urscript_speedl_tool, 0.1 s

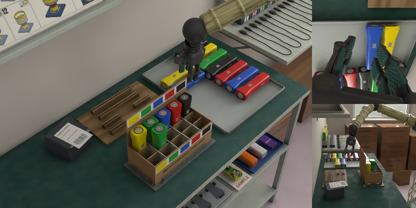R 116 1169 1402, -4 98 20, -46 -20 87, 44. Base. Camera 2108, -1 69 72, 100 1 0

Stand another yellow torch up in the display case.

speedl(in_tool([-0.012, 0.223, 0.152, 0.38, -0.53, -0.69]), a=5)
rq_move(155)
set_base([0.000, 0.000, 0.00])
